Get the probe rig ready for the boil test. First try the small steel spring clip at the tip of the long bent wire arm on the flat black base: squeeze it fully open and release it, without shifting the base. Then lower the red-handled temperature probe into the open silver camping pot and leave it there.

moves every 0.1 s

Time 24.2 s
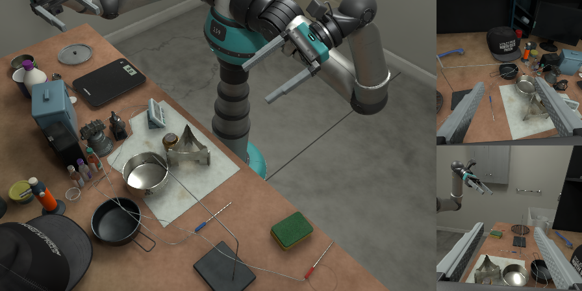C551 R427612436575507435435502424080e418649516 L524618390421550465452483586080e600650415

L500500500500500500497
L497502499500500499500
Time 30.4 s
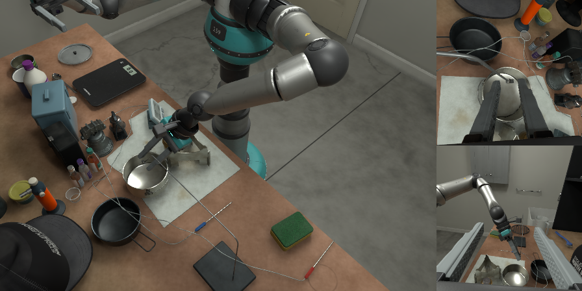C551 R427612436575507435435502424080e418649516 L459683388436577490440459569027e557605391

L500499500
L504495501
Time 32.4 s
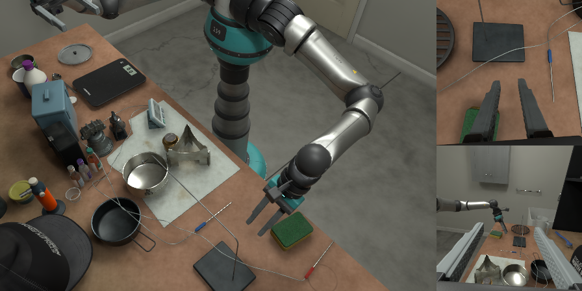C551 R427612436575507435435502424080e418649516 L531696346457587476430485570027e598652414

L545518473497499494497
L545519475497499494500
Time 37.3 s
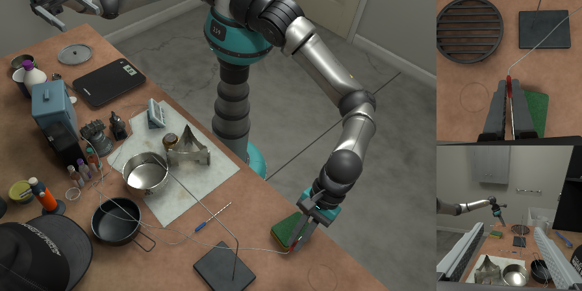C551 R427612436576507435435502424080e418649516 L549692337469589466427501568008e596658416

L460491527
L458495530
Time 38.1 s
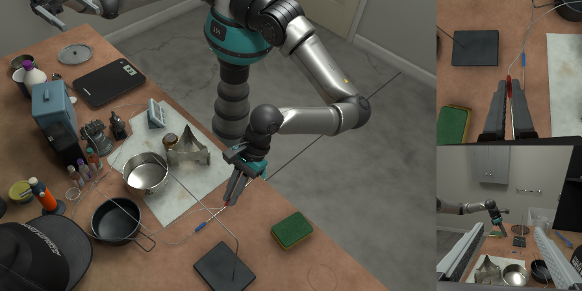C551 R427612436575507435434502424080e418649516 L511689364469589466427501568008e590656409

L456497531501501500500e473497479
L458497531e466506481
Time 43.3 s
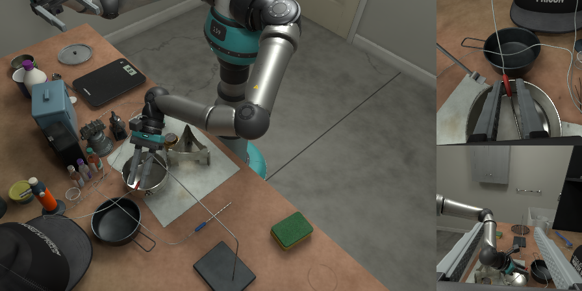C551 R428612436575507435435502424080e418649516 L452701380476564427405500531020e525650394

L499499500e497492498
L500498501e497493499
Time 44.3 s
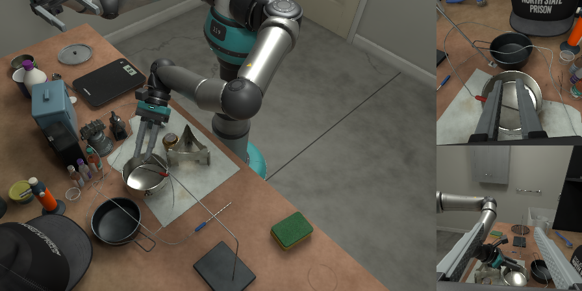C551 R427612436576507435435502424080e418649516 L457686394476564427405500531020e519631393

L507474520e489467505
L505481515e490475506
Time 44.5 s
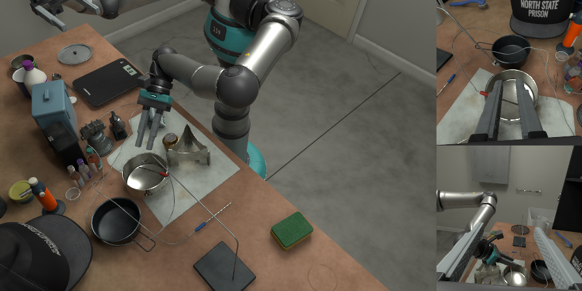C551 R427612436575507435435502424080e418649516 L458681398476564427405500532020e516624394

L503488510e494484504
L501493504
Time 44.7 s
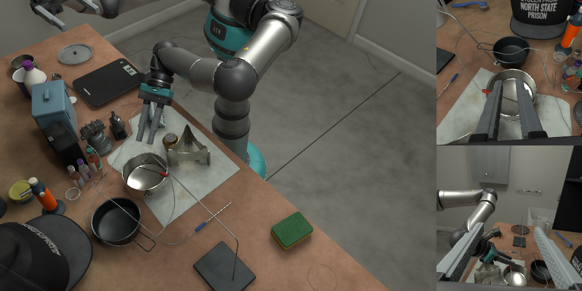C551 R427612436576507435435502424080e418648516 L458678400476564427405500531020e515620395

hold
L500500500
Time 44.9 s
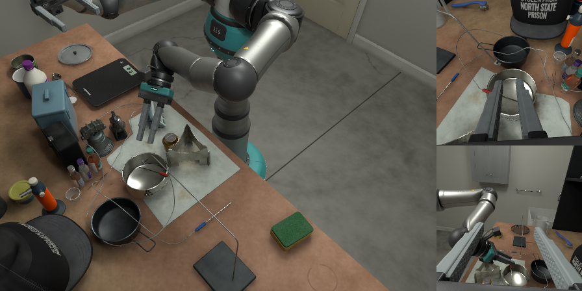C551 R427612436575507435435502424080e418649516 L459678400476564427405500531020e515620395

hold
hold
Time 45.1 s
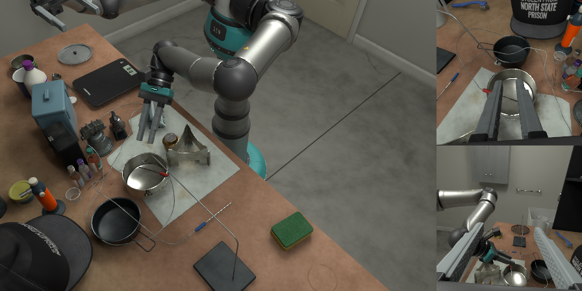C551 R427612436575507435435502424080e418649516 L459678400476564427405500531020e515620395

hold
hold
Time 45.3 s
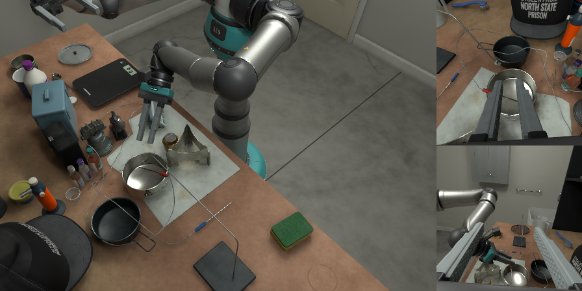C551 R427612436575507435435502424080e418649516 L459678400476564427405500531020e515620395

hold
hold
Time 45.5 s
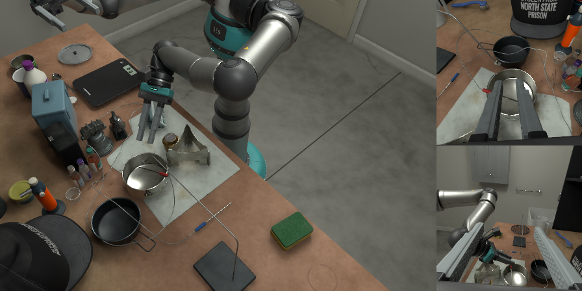C551 R427612436575507435435502424080e418649516 L459678400476564427405500531020e515620395

hold
hold
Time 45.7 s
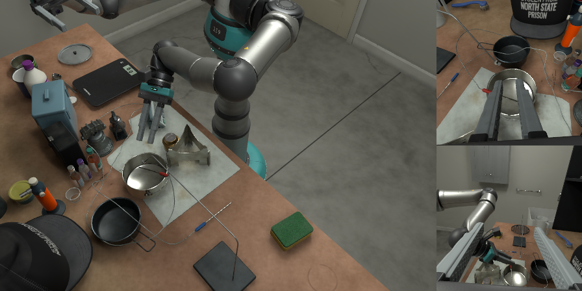C551 R427612436575507435435502424080e418649516 L459678400476564427405500531020e515620395

hold
hold
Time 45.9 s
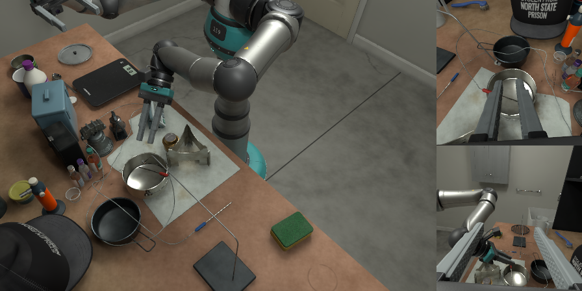C551 R427612436575507435435502424080e418649516 L459678400476564427405500531020e515620395

done
